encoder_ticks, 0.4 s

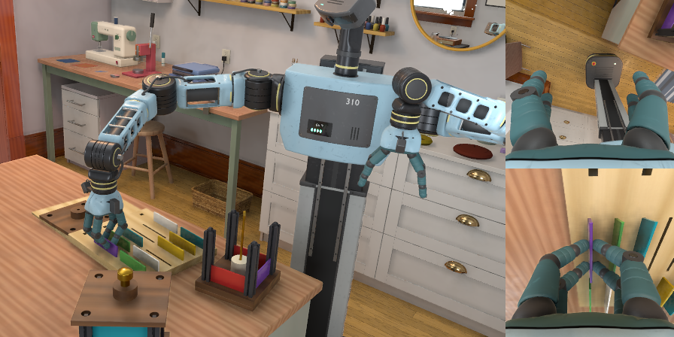R joints 83 67 -99 73 -88 74 32, 496 -477 47, 0 0 -100, -90 44 0, 2, tips 19 -8 131, 19 11 131, -19 11 131, -19 -7 131. L joints 101 53 -76 122 -72 105 -18, 370 168 277, 0 0 -100, 0 -100 0, 112, tips 19 66 131, 19 -66 131, -19 -66 131, -19 66 131. Torso joints 722. Base. Camera 1513 147 712, -90 -24 -36, -28 96 8
2994,2814,919,2883,1044,2894,2413,2,19,-8,131,19,11,131,-19,11,131,-19,-7,131,3194,2651,1178,3438,1225,3242,1846,112,19,66,131,19,-66,131,-19,-66,131,-19,66,131,722,0,0,2048

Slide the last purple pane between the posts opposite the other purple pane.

3067,2840,942,2950,1037,2987,2553,0,19,15,119,19,-21,112,-19,-22,111,-19,22,112,3192,2652,1177,3439,1223,3241,1846,112,19,66,131,19,-66,131,-19,-66,131,-19,66,131,724,0,0,2048
